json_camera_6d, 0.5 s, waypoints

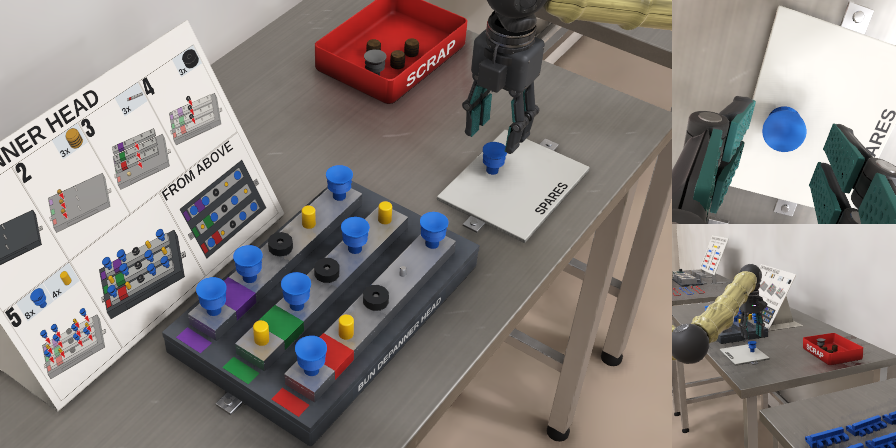R 228 -138 1467, 1 71 70, 80 42 -43, 52. Base. Camera 1871, 0 -71 -70
{"arm": {"position": [0.228, -0.138, 1.467], "rotation": [0.597, -0.566, 0.569, 0.802, 0.416, -0.428], "gripper": 0.052}, "base": [0.000, 0.000, 0.000]}

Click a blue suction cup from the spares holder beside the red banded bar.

{"arm": {"position": [0.229, -0.102, 1.503], "rotation": [0.598, -0.566, 0.568, 0.801, 0.417, -0.429], "gripper": 0.052}, "base": [0.000, 0.000, 0.000]}
